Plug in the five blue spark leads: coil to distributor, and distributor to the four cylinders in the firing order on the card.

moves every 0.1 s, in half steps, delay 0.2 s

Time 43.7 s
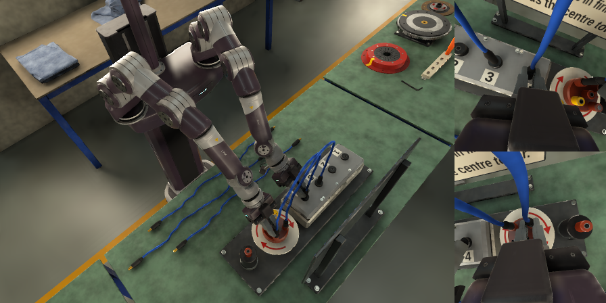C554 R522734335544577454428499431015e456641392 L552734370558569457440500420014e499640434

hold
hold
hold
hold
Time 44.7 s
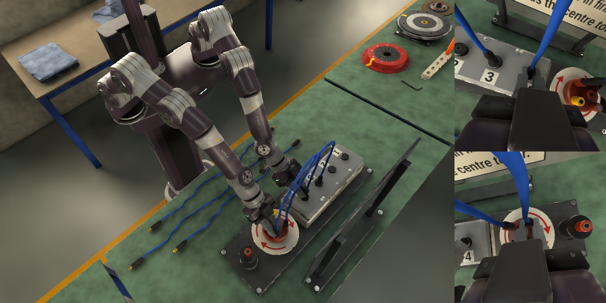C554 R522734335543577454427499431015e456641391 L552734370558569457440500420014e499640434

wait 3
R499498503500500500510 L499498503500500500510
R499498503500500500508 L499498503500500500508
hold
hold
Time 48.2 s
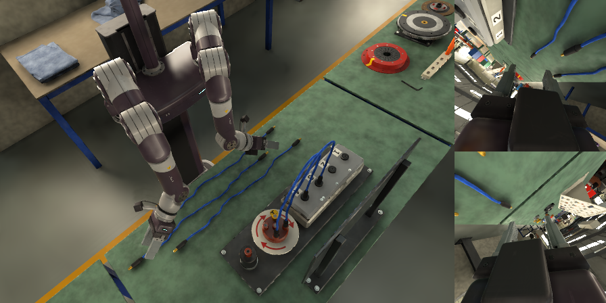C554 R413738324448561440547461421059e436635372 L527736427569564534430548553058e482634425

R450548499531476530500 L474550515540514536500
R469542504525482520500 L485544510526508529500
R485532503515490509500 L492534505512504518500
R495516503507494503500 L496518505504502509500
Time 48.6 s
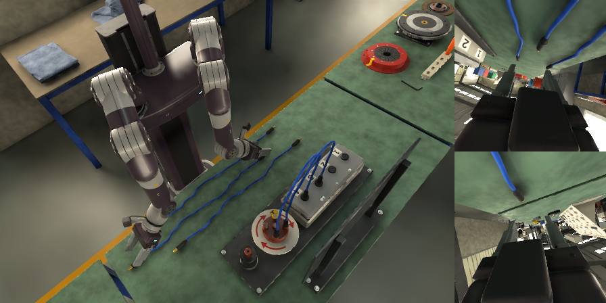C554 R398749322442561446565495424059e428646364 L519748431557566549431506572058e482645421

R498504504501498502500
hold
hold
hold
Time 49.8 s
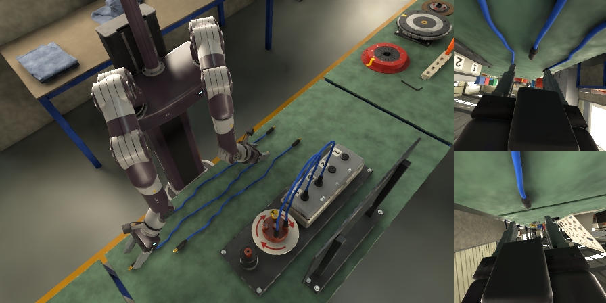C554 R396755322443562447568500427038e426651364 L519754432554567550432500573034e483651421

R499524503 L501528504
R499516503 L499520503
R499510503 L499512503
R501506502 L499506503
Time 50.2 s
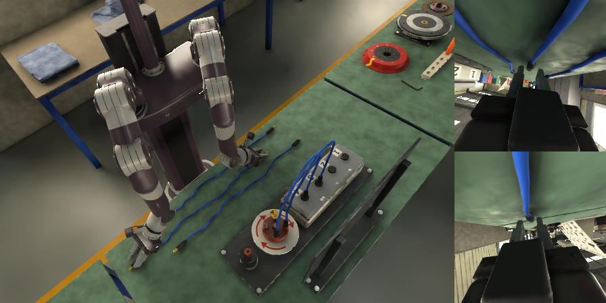C554 R396761322443563447568500427028e426656363 L520760433556566550434500575027e483656421

hold
hold
R499498503500500500473 L499500503500500500473
hold
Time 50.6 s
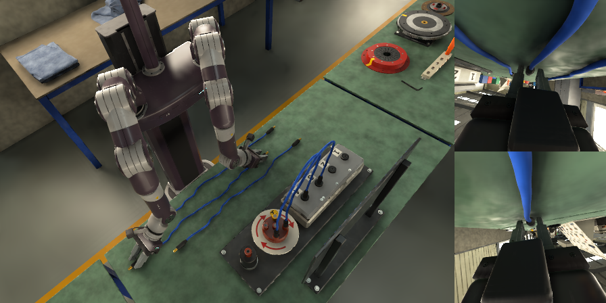C554 R396763322443563447568500427028e426658363 L520762433557566550434500575027e483658421

hold
hold
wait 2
R503476501498506494500 L503480501495498496500
R506452498497512485500 L505458497489494490500
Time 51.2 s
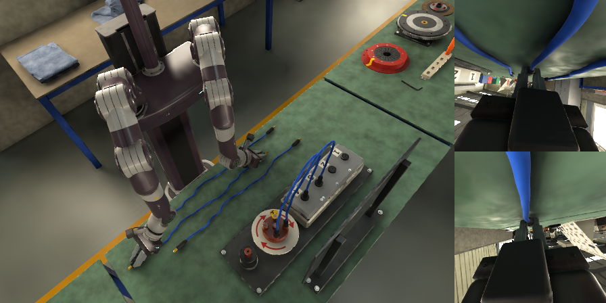C554 R396763322443563447568500427014e426658363 L520762433556566550434500575014e483658421

R515430493493524471500 L506438491480488484500
R521422491491534461500 L509430485473484477500
R529418486489538454500 L515430479466480474500
R533422481488536453500 L517436475462478475500
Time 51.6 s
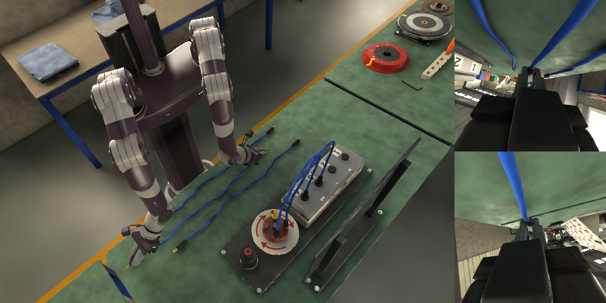C554 R398753321447569451558488419014e425642364 L521752431559566546430514570014e482647422

R539428479487536451500 L520440468460478476500
R544432479487536451500 L522442464459478477500
R547434477487534451500 L524446460454478477500
R550440477488532448500 L528450458453476478500
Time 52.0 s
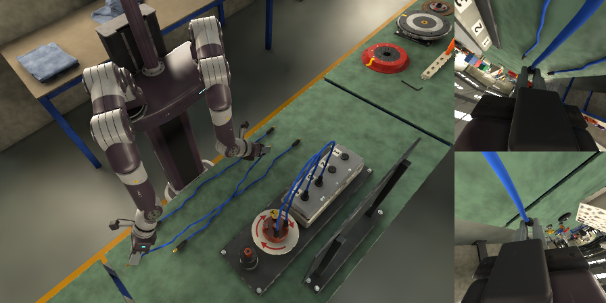C554 R405740318459580457531468411014e422628366 L524741426564566539426541554014e482638424

R554444477490532447500 L527454456452476481500
R560448478491530446500 L525456450449476483500
R565454482492528448500 L522460445445478485500
R567460485495526448500 L518464443446478490500
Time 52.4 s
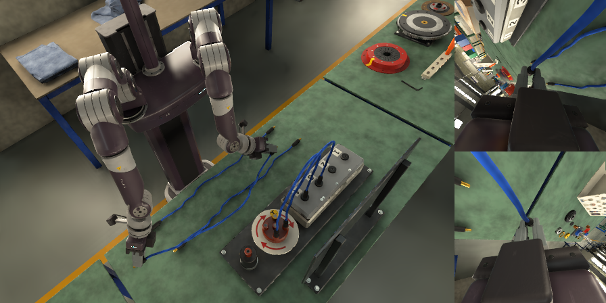C554 R415728312479588458495456411014e419616370 L530730417569566528428566522014e483629427

R570466490500524448500 L512470442445480495500
R573472495501522450500 L508474440443480501500
R575480501504520452500 L504478440444482510500
R575484506507516455500 L500482441444484517500
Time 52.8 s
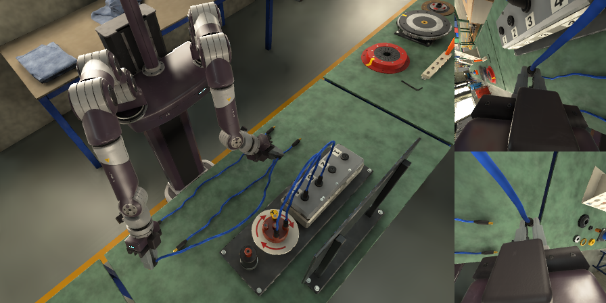C554 R429720309503590457461461416014e418610372 L534723404571569513433572482014e484624430

R574490511507514460500 L495486441447486525500
R575492516508512461500 L490488440450486530500
R580494524509508463500 L483492437452488536500
R586498533510504467500 L475494433455494537500
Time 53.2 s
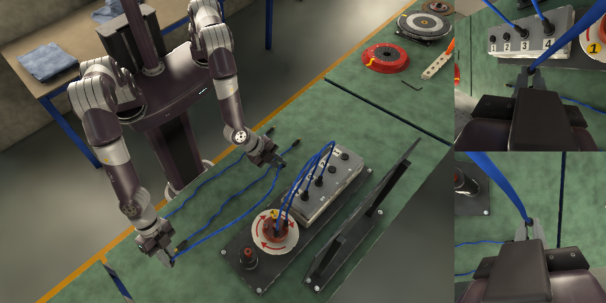C554 R447717310527587459439482423014e420608370 L534719389562578490431547444014e487618434

R598500537508494476500 L470498424462502529500
R606502538505486482500 L463502414471506521500
R612506540501480490500 L459508407478510510500
R612508540497476495500 L457510404481514500500
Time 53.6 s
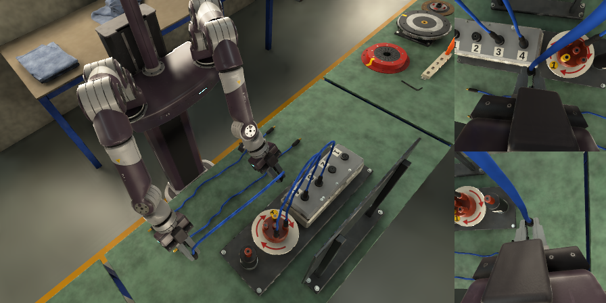C554 R463717315542583464436499423014e425609370 L530719376546584470428515433014e489618435

R613512534495476496500 L463514402482514495500
R606514524494478494500 L473516408482512495500
R580516503491486494500 L496518431483506496500
R547512484491494494500 L516516459487500499500
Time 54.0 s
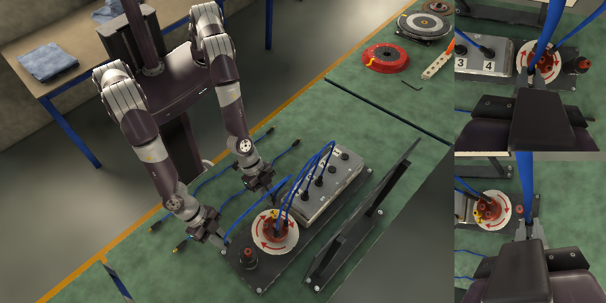C554 R489720323552580471451501413014e439616372 L521722352540579454422503437014e485631427

R520506487 L515510483
hold
hold
L499498506499500498500
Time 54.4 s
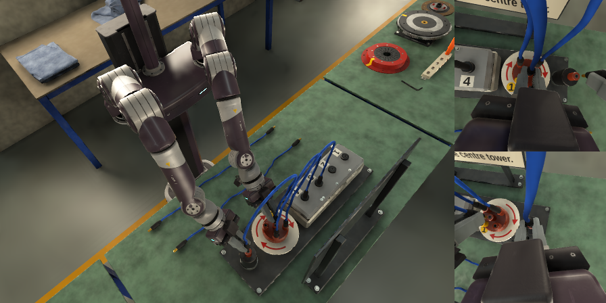C554 R498723320556578471455499411014e442621372 L524725344541576449422500438014e486637426

hold
hold
hold
hold
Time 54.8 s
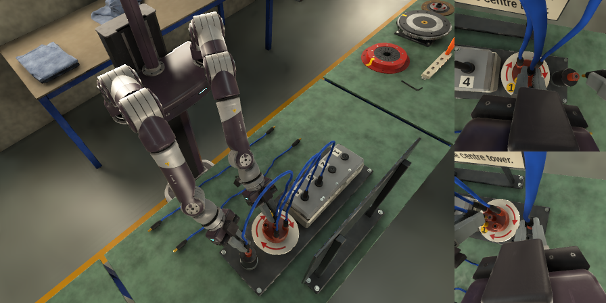C554 R498723320556577470455498411014e442621372 L523724344541575448422500438014e486638426

hold
L499498506
hold
hold
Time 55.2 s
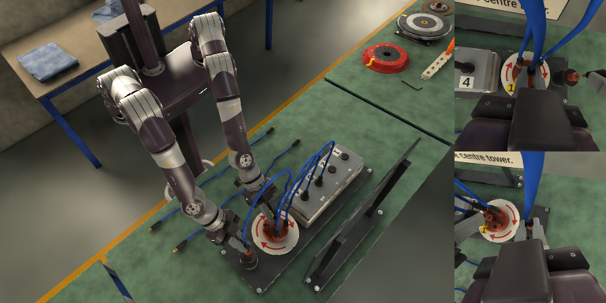C554 R498723320556577470455499411014e442621372 L524725344541575448422500438014e486638426

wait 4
R501498504
R502504506 L502502503
R503508508 L504506502
R501508509 L506508501
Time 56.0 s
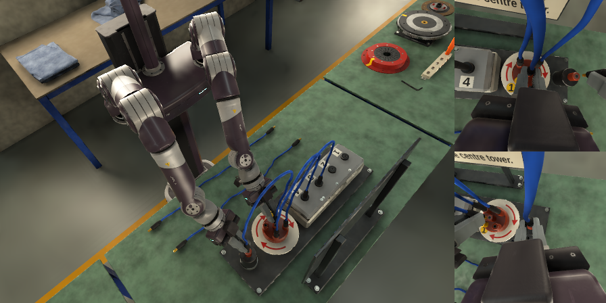C554 R498723320556577470455499411014e442621372 L523725344541575448422500438014e486638426

R500508507 L503506501
R499510506 L499506503
R501510504 L499508506
R499508503 L501510504
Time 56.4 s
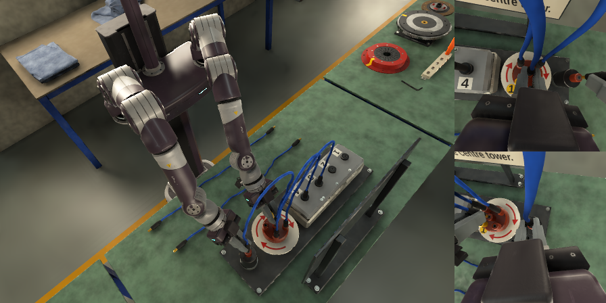C554 R498725321556577470455498411014e443623372 L524727343541575448422500438014e487640425

R499508503 L501510504
R499508503 L499508503
R501508504 L499508503
R499512503 L501512504
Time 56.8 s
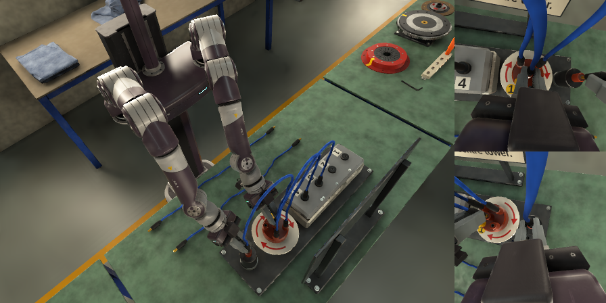C554 R498728321556577470455499411014e443625371 L524729343541575448422500438014e487643425

R499514503 L501514504
R499516503 L501518504e501510494
R499516503 L501516504e502506492
R499518503 L501518504
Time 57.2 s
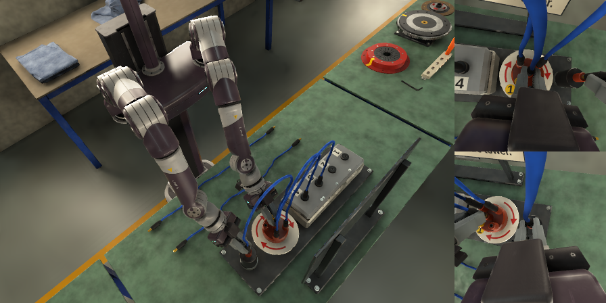C554 R498729321556577470455498411014e443627370 L524731343542574448422500438014e487644425

R499522503 L501522504
R499526503 L501526504
R499528503 L501528504
hold
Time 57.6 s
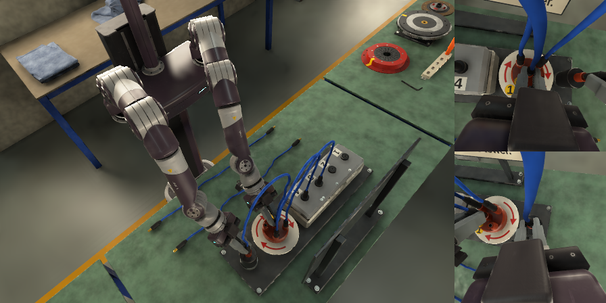C554 R498730321557576469455498411014e444628370 L524731344542574447422500438014e487645425

L501522504
hold
hold
R501506504 L501506504
R501494504 L501494504
